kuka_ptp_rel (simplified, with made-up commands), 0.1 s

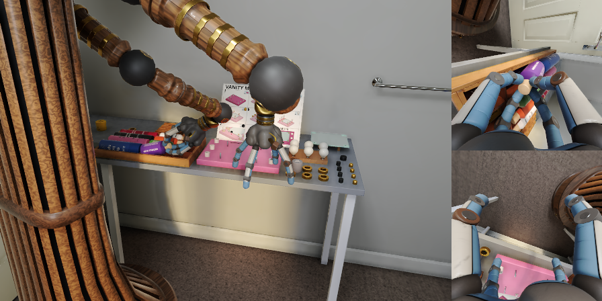R joints 98 66 -122 120 52 -77 -57, 410 -458 95, 0 0 -100, 0 100 0, 195, tips 0 -110 179, 109 0 179, 0 109 179, -109 0 179. L joints -81 59 109 62 -113 -93 -5, 439 2 74, -29 76 -57, -81 13 58, 24, tips 0 21 176, 24 2 179, -1 -23 178, -18 1 175. Torso joints 500. Base. Camera -580 -943 653, 77 50 -40, 55 -84 2

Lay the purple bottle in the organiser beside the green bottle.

L: GRIP(27.2)
L: SET_thumb({thumb_x 0.0, thumb_y 1.2, thumb_z 0.0})
L: SET_middle({middle_x 0.2, middle_y -1.2, middle_z -0.2})
L: SET_ring({ring_x -1.2, ring_y 0.0, ring_z 0.0})
